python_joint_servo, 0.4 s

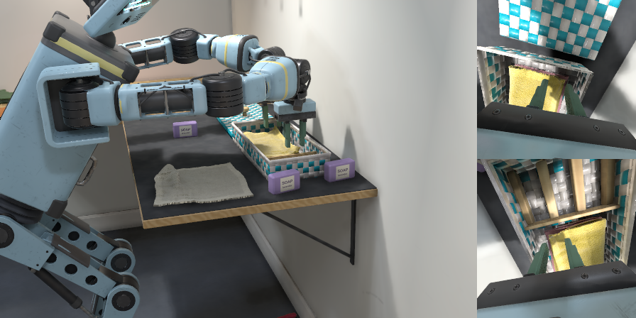R joints 125 16 -90 59 91 -90 -48, 653 -125 61, 0 1 -100, -100 -2 0, 33. L joints 132 10 -106 56 -75 83 -45, 650 91 61, -1 0 -100, 100 2 -1, 33. Torso joints 306. Base. Camera 134 -1670 590, 21 92 -33, 97 -23 -4
right.servo_j([2.176, 0.280, -1.579, 1.037, 1.594, -1.576, -0.830])
right.gripper.move(0.033)
left.servo_j([2.305, 0.176, -1.854, 0.983, -1.303, 1.447, -0.785])
left.gripper.move(0.033)
torso.move(0.306)
base.move(0.000, 0.000, 0.000)

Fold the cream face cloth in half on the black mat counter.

right.servo_j([2.271, 0.329, -1.562, 1.153, 1.653, -1.651, -0.767])
right.gripper.move(0.052)
left.servo_j([2.424, 0.218, -1.856, 1.092, -1.232, 1.505, -0.730])
left.gripper.move(0.052)
